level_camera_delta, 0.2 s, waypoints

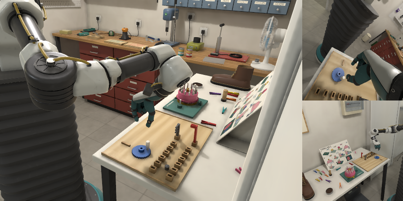R -10 387 619, 0 100 0, -78 0 62, 22, tips 15 21 124, 15 72 126, 6 44 75, -10 41 66, -21 39 60. Base. Camera 535, 2 45 90, 100 -5 0

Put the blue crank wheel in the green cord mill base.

R500503500500500500501t500500500i500500500m500500500r500500500l500500500 B500500500
